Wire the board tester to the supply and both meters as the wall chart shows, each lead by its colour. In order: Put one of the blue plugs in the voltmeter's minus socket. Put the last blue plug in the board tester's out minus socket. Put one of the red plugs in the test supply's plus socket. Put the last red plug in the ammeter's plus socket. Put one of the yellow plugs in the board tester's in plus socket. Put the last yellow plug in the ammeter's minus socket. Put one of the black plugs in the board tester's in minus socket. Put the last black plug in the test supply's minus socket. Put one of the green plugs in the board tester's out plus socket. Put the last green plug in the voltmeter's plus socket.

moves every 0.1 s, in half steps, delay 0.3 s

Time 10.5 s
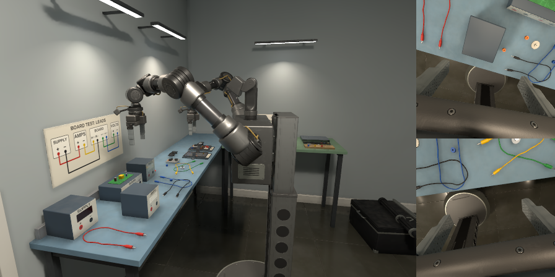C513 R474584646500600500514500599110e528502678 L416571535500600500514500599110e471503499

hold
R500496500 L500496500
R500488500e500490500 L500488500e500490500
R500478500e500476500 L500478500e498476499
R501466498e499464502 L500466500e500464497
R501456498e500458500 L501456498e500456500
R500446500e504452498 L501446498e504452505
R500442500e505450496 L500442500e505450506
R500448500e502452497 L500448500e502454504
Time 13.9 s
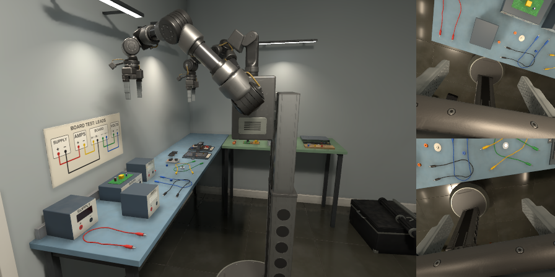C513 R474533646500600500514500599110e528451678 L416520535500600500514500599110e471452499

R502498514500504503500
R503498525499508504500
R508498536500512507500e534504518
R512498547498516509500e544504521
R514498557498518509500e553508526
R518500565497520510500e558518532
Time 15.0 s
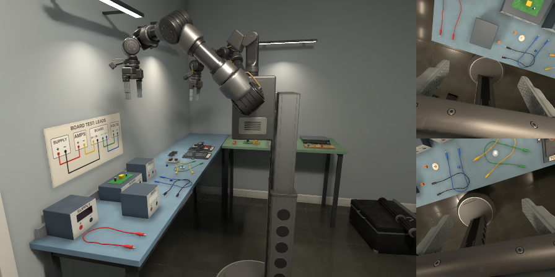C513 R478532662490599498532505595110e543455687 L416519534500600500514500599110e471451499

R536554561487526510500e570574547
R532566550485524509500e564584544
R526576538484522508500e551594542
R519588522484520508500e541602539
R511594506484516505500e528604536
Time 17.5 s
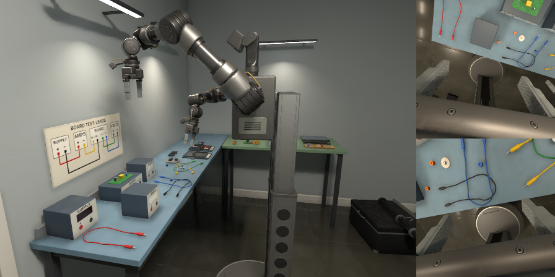C513 R467602635477595482524524594110e511526700 L416520535500600500514500599110e471452499

R485492506518488506500e462462473
R487492507515490507500e470470477
R490492507514492505500e476472479
R492494507509494505500e485480486
R495494504506498502500
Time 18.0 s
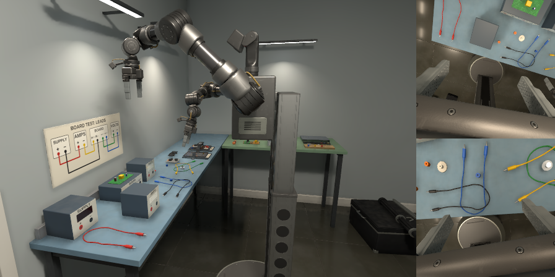C513 R462600635471596497509506599110e497514692 L416519535500600500514500599110e471451499

hold
R500500500
hold
hold
L500526500
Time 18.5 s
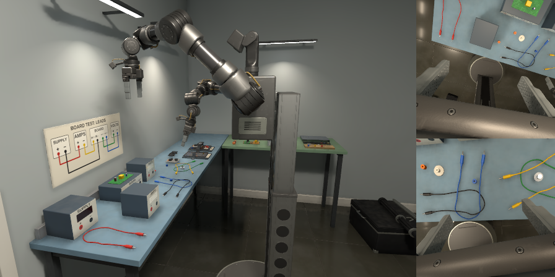C513 R460599636469595502506500600110e495511690 L416519535500600500514500599110e471452499

L500558500
L500590497
L500610497e456548459
L498622499e454556465
L502624501e448570470
L502624501e445584473
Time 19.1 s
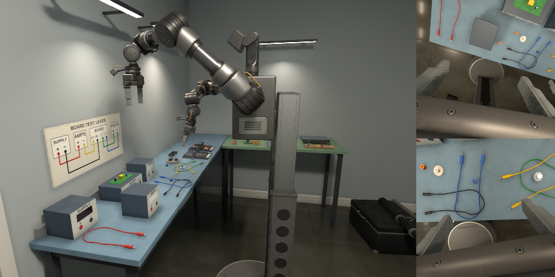C513 R460599636469595502506500600110e495512690 L416532535500600500514500599110e464459492

L502626501e452584481
L500628500e455592486
L500628500e459594488
L501628498
L500626500e468600496
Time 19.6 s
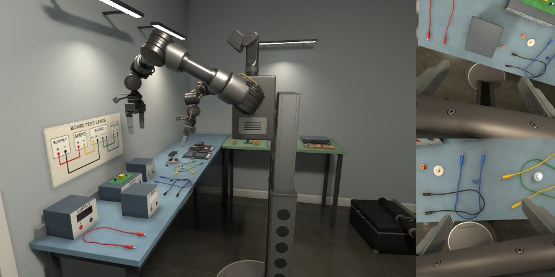C513 R460599636469595502506500600110e495512690 L416560535500600500514500599110e454474487

L500626500
L500624500
L500614500e486594502
L501602498
L501586498
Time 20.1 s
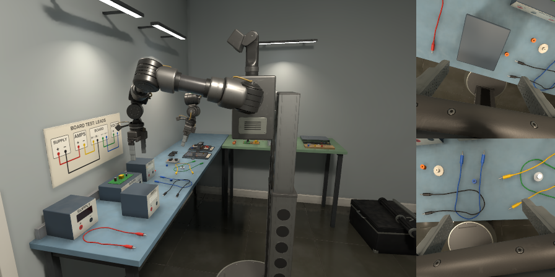C513 R460599636469595502506500600110e495511690 L416592535500600500514500599110e445498486

L501570498
L502552501
L500538500
L500522500
L500508500
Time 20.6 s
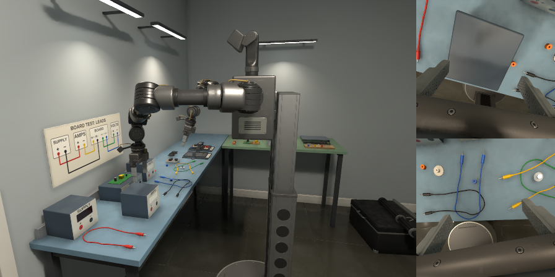C513 R460599636469595502506500600110e495511690 L416618534500600500514500599110e443519488

hold
hold
hold
hold
B500500505
B500500514
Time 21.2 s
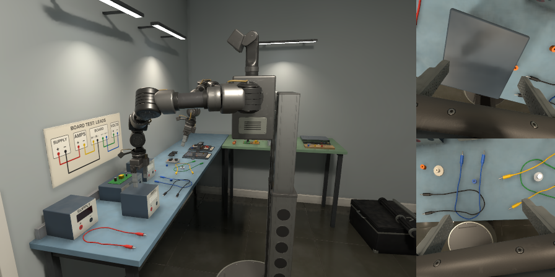C513 R460599636469595502506500600110e495511690 L416622535500600500514500599110e443522489

B501500525
L499500494 B501500535
R498500496500498500500 B501500545
R498500496 B501500554
B502500561
L501500498 B502500567
